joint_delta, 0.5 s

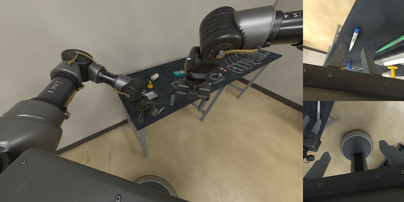R joints 121 9 -102 107 -73 27 -171, 454 -53 237, 0 0 -100, 0 -100 0, 110. L joints 94 26 -114 120 -49 -38 144, 530 99 51, 50 -28 -82, 49 87 0, 36. Torso joints 735. Camera 128 20 581, 66 17 -73, 25 -97 0

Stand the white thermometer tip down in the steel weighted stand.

R500500500499500500499500 L477494501466522500464490
